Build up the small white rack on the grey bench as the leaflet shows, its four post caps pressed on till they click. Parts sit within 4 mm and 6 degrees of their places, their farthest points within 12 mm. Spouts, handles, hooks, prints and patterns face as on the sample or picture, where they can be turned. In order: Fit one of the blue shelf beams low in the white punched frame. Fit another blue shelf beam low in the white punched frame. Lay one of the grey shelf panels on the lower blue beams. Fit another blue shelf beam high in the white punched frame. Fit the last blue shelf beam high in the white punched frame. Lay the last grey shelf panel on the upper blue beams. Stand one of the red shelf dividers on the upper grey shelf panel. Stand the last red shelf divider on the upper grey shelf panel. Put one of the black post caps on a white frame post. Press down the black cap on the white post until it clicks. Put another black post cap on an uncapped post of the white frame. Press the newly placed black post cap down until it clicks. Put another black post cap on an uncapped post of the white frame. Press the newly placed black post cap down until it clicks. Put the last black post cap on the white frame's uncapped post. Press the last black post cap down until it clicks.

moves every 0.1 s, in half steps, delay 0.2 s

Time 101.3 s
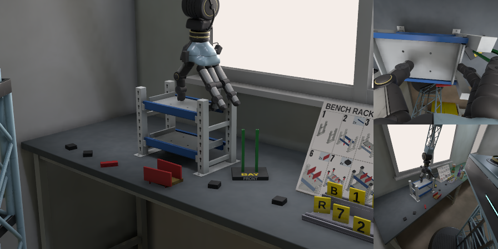C516 R511607674496600504573506432107t500433676i530623658m500564678r470624658e480432637

hold
R499498502
R502488497
R508478493
R509468492499500502500
R503462492498500499500
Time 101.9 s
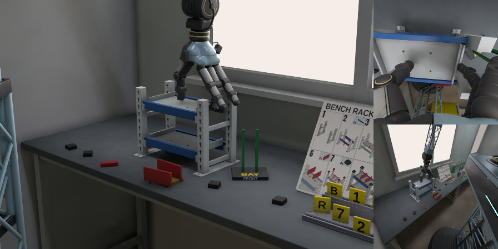C516 R511606674496600504573506432107t500433676i530623658m500564678r470624658e480432636

R494452488502500494500
R483444477505498486500
R465450453510496477500
R449460435512496471500
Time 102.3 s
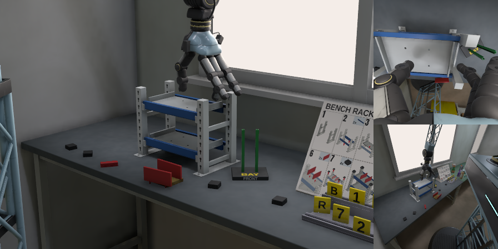C516 R512598673497600504573505432107t500433676i530623658m500564678r470624658e477424634

R434482422509496472500
R428508414505496474500e455486569
R435542414500496480500e477530579
R449568423494494488500e505566569
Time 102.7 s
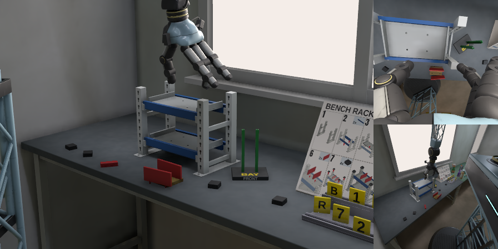C516 R502589660516598512575496434107t500433676i530623658m500564678r470624658e467409637

R459586425496494495500e536590535
R464592429503492500500e558600497
R466590433512492497500
R468584437520492493500
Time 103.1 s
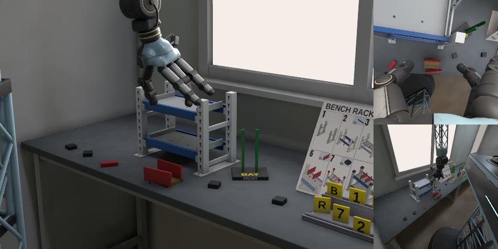C516 R491602642526596513577488437107t500433676i530623658m500564678r470624658e468421649

R471580442527492491500
R479576456531492489500
R484572468531494489500
R491558483525498491500
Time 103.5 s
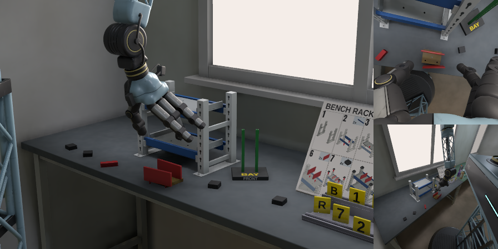C516 R484620629528592527581493441107t500433676i530623658m500564678r470624658e484446637

R496542495518500493500e521574450
R500522500511500496500e510538477
hold
hold
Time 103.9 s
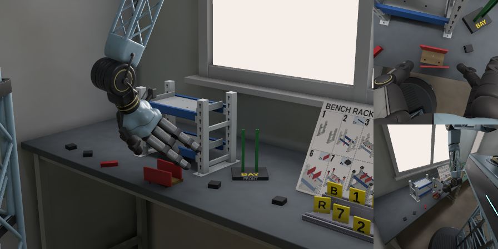C516 R482633625533584543582498443107t500433676i530623658m500564678r470624658e493467621

hold
hold
R500514500
R501526498499498502500
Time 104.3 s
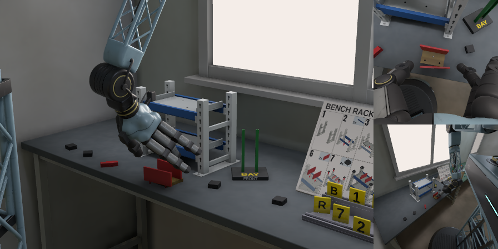C516 R482634625533583545582498443107t500433676i530623658m500564678r470624658e494469620

R501528498
R501526498
R498526499
R497524500t500502500m500498500r500501499
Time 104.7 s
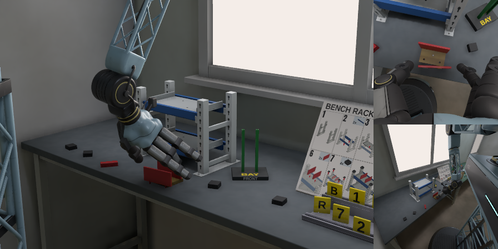C516 R482639625532583545582499443107t500433676i530623658m500564678r470624658e494473619

R500522500t500505500m500494500
R500520500
R500512500t500504500m500494500
Rm500494500
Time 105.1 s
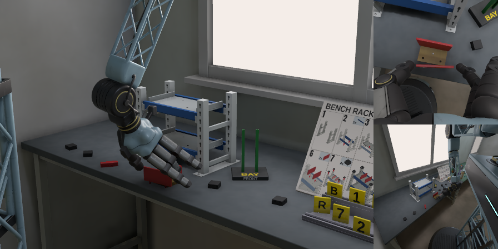C516 R482644625532583545582498443101t500436676i530623658m500560678r470623659e494478619

Rt500502500m500494500
Rt500503500m500494500
Rt500499500m500499500
R500498500t500504500i500500499m500494500r500501499
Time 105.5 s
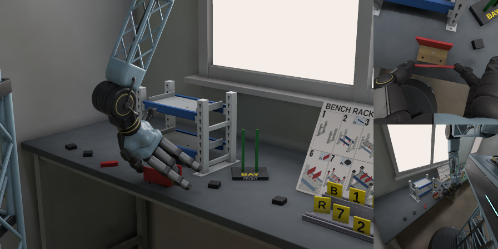C516 R482645625532583545582498443092t500438676i530623658m500554678r470623659e494480619

R500492500t500508500i500497503m500488499r500497502
R500484500t500511500i500493506m500484499r500493506
R500478500i500492506r500492506
R499478502t500513500i500491507m500483499r500494505
R499480502i500493505r500495504
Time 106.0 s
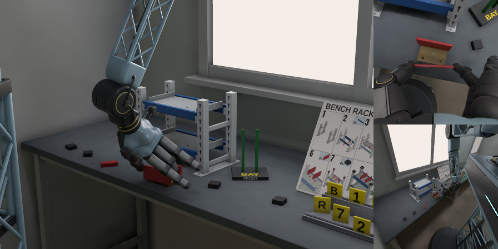C516 R482643625532583545582498443090t500439676i530619662m500552678r470617664e494478619

R500484500i500494504r500494504
R500490500r500497502
Rt500512500i500496502
Ri500496502r500502498
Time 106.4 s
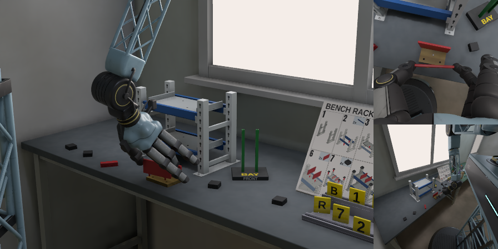C516 R482639625532583545582498443089t500440676i530609669m500552678r470609669e494474619

Ri500495503
R498498499i500494503
R500484500
R499470504500498500500e496472512
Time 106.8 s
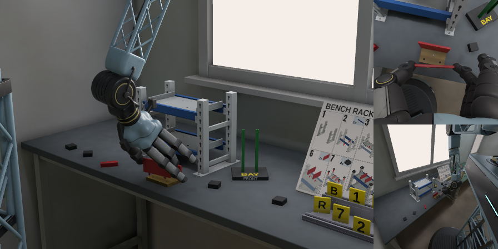C516 R482639625532583545582498443089t500440676i530604672m500552678r470603673e494473619

R495460514498490499500i500497501
R488452526498482499500
R480446535496474499500i500496501
R476442544494468501500
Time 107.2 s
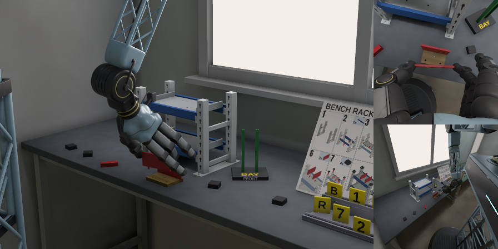C516 R481633626531583545584498446089t500440676i530598675m500552678r470602674e493468621

R474440553495462504500
R472436559495456506500
R474434560495454506500
R478432561497452508500e458406535
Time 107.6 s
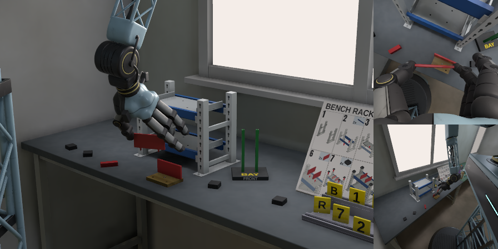C516 R476621636520585548594497467089t500440676i530594676m500552678r470602674e488453631

R488434564498452509500e460410519
R503436565498452509500
R518444562500454507500
R529452560499456504500
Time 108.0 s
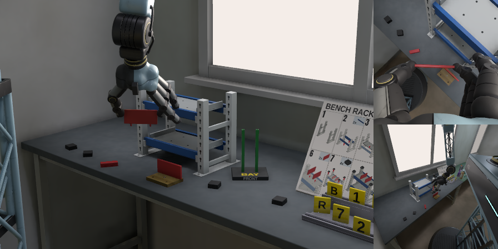C516 R471607649499587549600501501089t500440676i530594676m500552678r470602674e480433638

R541462565502454504500
R552472570505454504500
R561482572507456500500
R563492576508458499500
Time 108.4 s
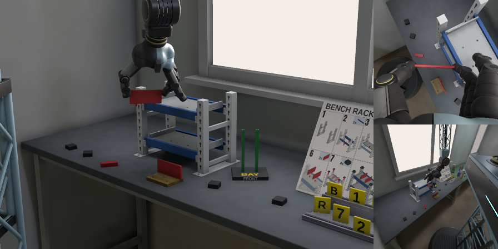C516 R476596663479587546594505535089t500440676i530594676m500552678r470602674e473422641

R561500572508464499500
R556506568508470499500
R547512557507476498500
R537516547507482498500
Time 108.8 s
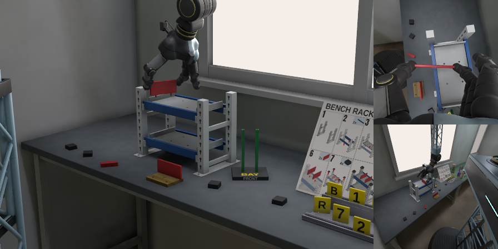C516 R489594679465584541578502562089t500440676i530594676m500552678r470602674e470428652

R525522530504490498500
R510526513e511526499
R502518504e510514493
Re505506496
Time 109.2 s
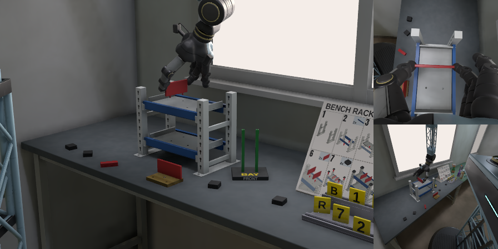C516 R497597689459583539568499573089t500440676i530594676m500552678r470602674e471438657

hold
R498500499
R500500500501500498500
hold
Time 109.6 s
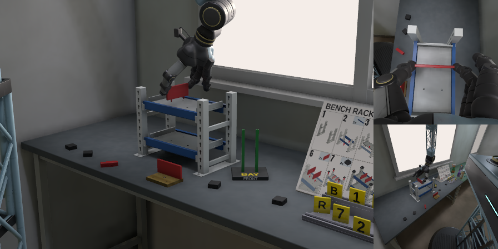C516 R498600689460583539568499573089t500440676i530594676m500552678r470602674e472440657

hold
R498504499500502500500
R496506499
R496508499
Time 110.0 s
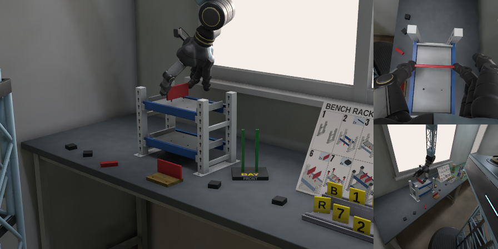C516 R498600689460583539568498573089t500440676i530594676m500552678r470602674e472440656

R497508500501500498500
R497510500
R500510500
R500510500
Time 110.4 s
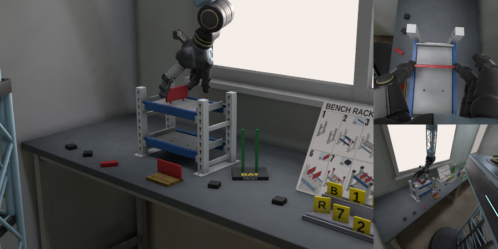C516 R497601689461583540569498572089t500440676i530594676m500552678r470602674e472440656

R500510500
R497508500
hold
hold
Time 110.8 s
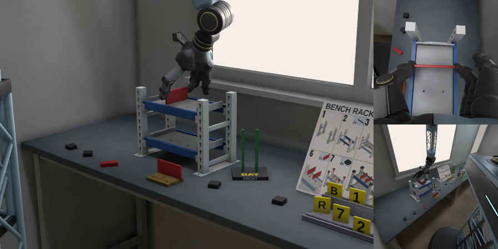C516 R497603689461583540569497572089t500440676i530594676m500552678r470602674e473442656

hold
Rt500506500m500491499r500503498
Rt500499500m500499500r500501500
R500502500m500501500
Rt500499500r500501499
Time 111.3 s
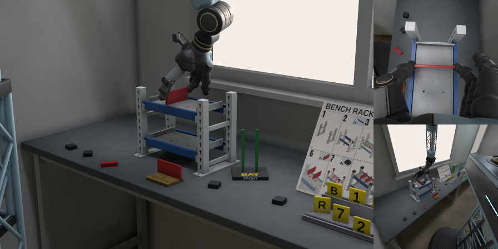C516 R497603689461583540569497572089t500440676i530594676m500553678r470601674e473442656

Rt500499500m500501500
Rt500498500i500502499m500501500
Rt500493501i500507497m500506500r500506497
Rt500490500i500518490m500509500r500514491
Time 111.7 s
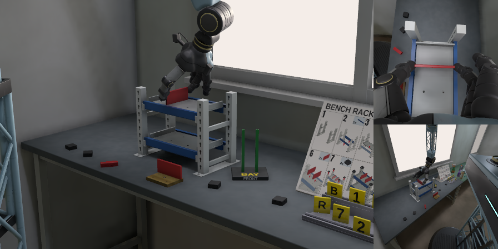C516 R497603689461583540569497572094t500438676i530594676m500555678r470601674e473442656

Rt500491500i500520488m500510500r500517488
Ri500519488r500514490
R500496500i500513491r500510492
R500486500i500507494r500506495
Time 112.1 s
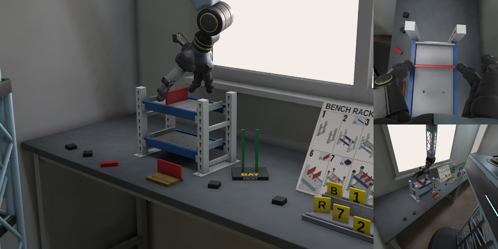C516 R497603689461583540569497572112t500429676i530613666m500564678r470616665e473442656

R498474499t500502500i500503497r500504496
R498464499i500503497r500502498
R498460496497504500500t500506500m500498500
R497462488496510502500t500504500i500504496m500495500e490460490
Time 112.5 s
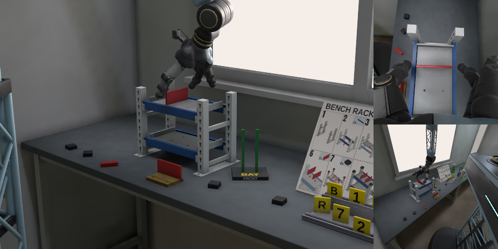C516 R497600689461583540569497572115t500428676i530620661m500566678r470622659e472440656

R497468475496520502500t500501500m500499500
R495476458493530502500t500500499m500499500
R492482448493538500500t500503500i500504497m500495500
R489486446493542500500t500501500i500505495m500501500
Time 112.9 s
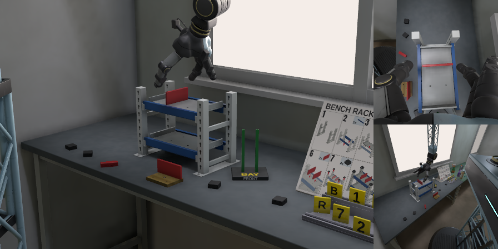C516 R496592685465584542577500564109t500431676i530620661m500563678r470621660e470431654

R488488443494546498500t500502500r500505496
R491490440496548495500
R488494440498546493500r500503497e508462443
R487496442499546492500e511468440
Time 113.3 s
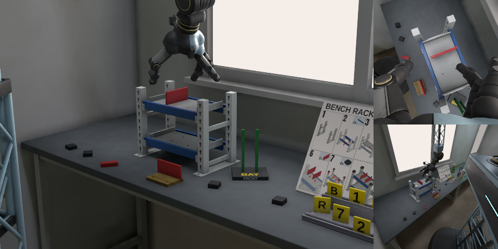C516 R495589673481586547594501535107t500433676i530624657m500563678r470623658e469422647

R487498445500544493500e517476432
R487502447503542492500e517488445
R489506449503540492500
R488520450506542492500
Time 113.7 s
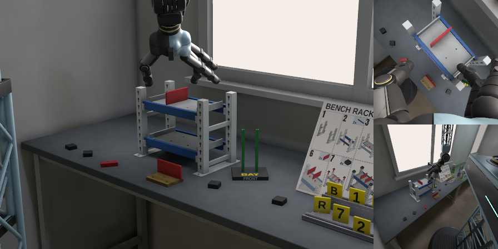C516 R492589661503587550600496502107t500434676i530625657m500564678r470625657e472415634

R488536453508546493500
R492556451510548493500
R494570452512548494500
R493584460512544497500
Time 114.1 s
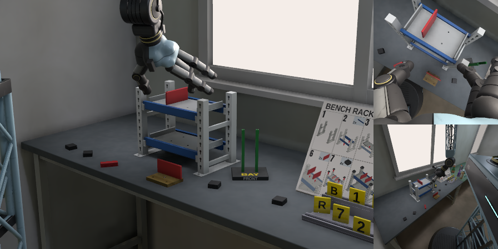C516 R490594650524584549595491469107t500434676i530625656m500564678r470625657e476420632

R494592465513540500500e547624491
R495594474512534501500e541624483
R496592479510528500500e533616480
R497584485507518500500
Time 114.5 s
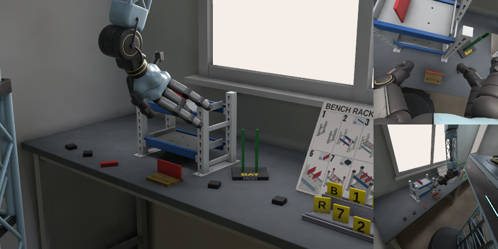C516 R489612641540579546580494440107t500434676i530625656m500564678r470625657e486443631

R496572492504510501500
R498554499503506500500
R500538500
R500520500
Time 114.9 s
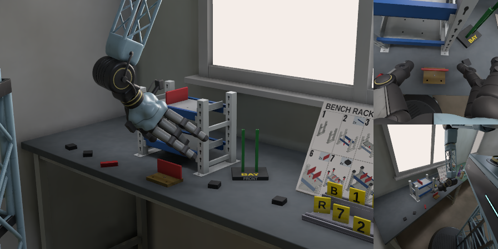C516 R489629638545577545572498431107t500434676i530625656m500564678r470625657e491465627

hold
hold
hold
hold
R501512498
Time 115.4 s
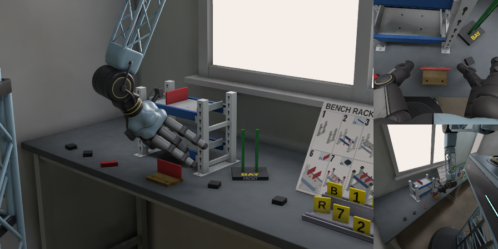C516 R489633638545577545572498430107t500434676i530625656m500564678r470625657e492471626

R500524497
R498528499
R498526499500498503500
R498526499
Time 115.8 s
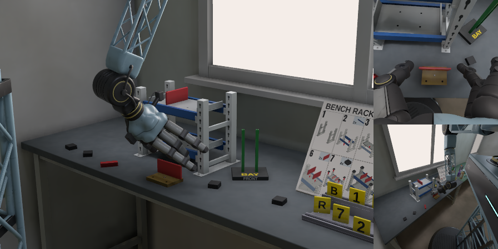C516 R489636638545577545572498431107t500434676i530625656m500564678r470625657e492474626

R500526497500500500500t500502500m500498500
R498524499t500505500m500495500
R500518500
R500510500t500504500m500495500e498510506
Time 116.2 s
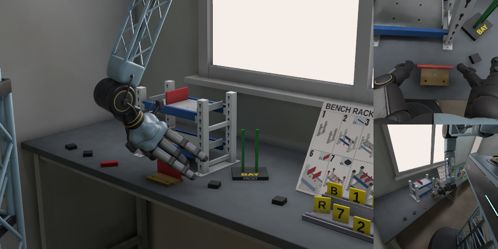C516 R489642638545577545572499431106t500434676i530625656m500563678r470625657e492479625

Rm500495500e498504506
Rt500502500m500495500
Rt500503500m500495500
Rt500504500m500495500
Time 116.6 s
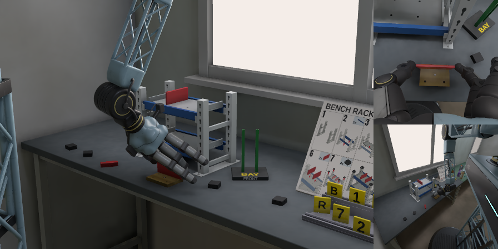C516 R489644638545577545572499431095t500438676i530625656m500557678r470625657e492482626

Rt500499500m500499500
R499492502t500503500i500498502m500494500r500498502
R500484500t500507500i500496504m500488499r500493506
R500480500t500510500i500493506m500484499r500493506
R498478499i500492506r500492506
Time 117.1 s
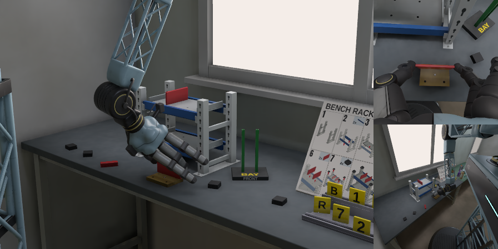C516 R489643638545577545572499431092t500439676i530624657m500555678r470625657e492481626

R500480500t500512500i500492506m500483499r500492506
R500484500i500492506r500492506
R499490502i500492505r500492505
Ri500492505r500492505
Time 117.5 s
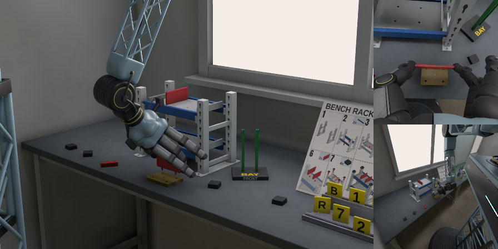C516 R489639638545577545572498431089t500440676i530616664m500552678r470615664e492477626

Rt500512500i500492505r500492505
Ri500492505r500492505
R500498500i500492504r500492504
R498486499i500492504
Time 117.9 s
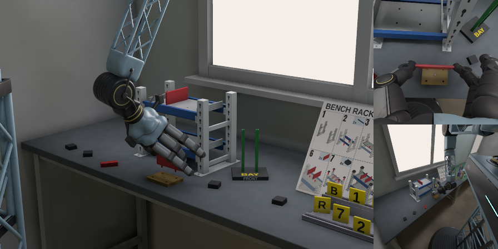C516 R489638638545577545572499431089t500440676i530606670m500553678r470605671e492476626

R496472502498496499500
R488460506496490499500i500496502r500496501
R476456512493482500500
R468452518493474500500e483446542
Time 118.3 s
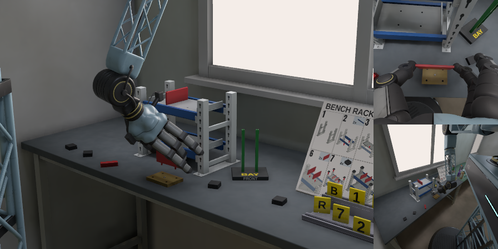C516 R489635638545577545573498432089t500440676i530597675m500553678r470597675e492473626

R461450521490466500500
R457448523489462501500
R456444527490458503500
R461444528492456507500
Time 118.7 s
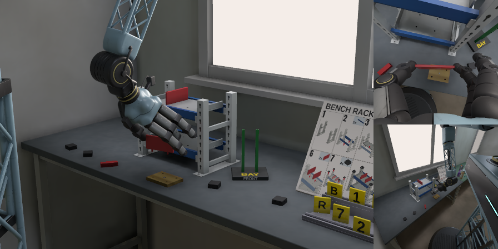C516 R482625641536580548584494447089t500441676i530595676m500553678r470594676e488461634

R467444530493454510500
R476442532494452511500
R486442535494454511500
R501444538496456512500e471420495
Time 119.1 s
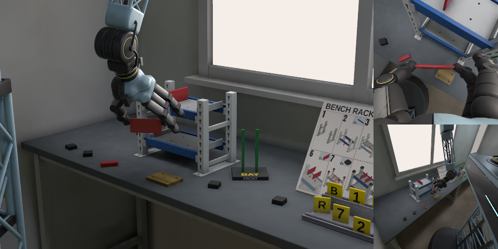C516 R473613648517584551597495477089t500441676i530595676m500553678r470594676e482444641

R514448541497456510500e468434506
R531456539501456508500e464458533
R543462539504458508500e463482555
R558468540504458508500e471504554
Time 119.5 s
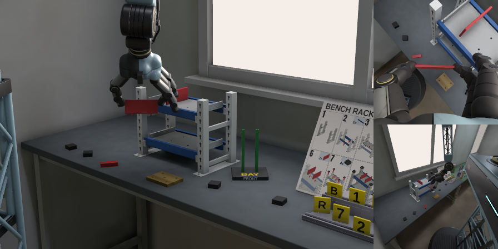C516 R472601656493586550599502510089t500441676i530595676m500553678r470594676e476428642

R574476542507458508500
R586486539509460505500
R590494537512462501500
R586500539513464500500
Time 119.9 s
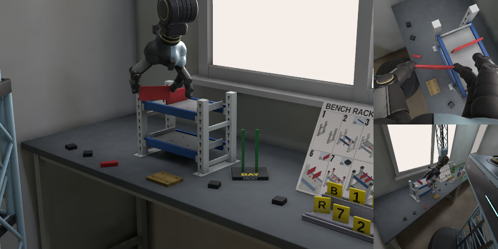C516 R483594664473583548591506541089t500441676i530595676m500553678r470594676e470427651

R579508538513468500500
R568512533513476500500
R554516524511482499500
R535520517508488496500
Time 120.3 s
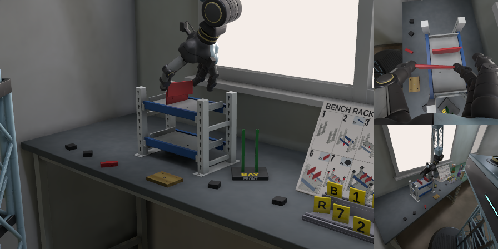C516 R502593673459579545576503565089t500441676i530595676m500553678r470594676e474438653

R517526511505494496500e514528488
R505522504e510518490
R501510498
R497502500
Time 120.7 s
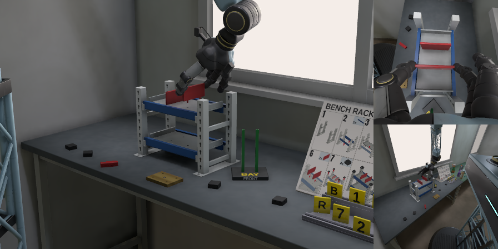C516 R510598677455577545569498573089t500441676i530595676m500553678r470594676e478448652

hold
hold
hold
R497504500500502500500
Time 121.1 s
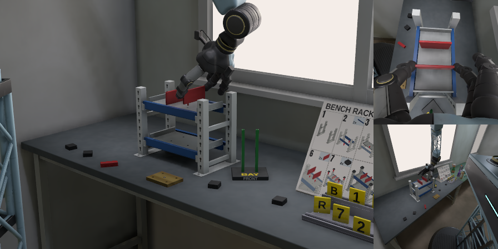C516 R510599677455577546569498572089t500441676i530595676m500553678r470594676e478449651

R496506502
R496508502502502501500
R499508502
R500510500
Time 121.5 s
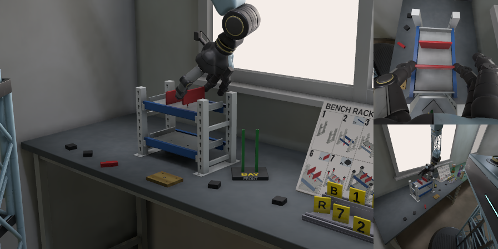C516 R510600677455577546570498572089t500441676i530595676m500553678r470594676e478450651

R500510500
R497512500
R500508500
R500506500
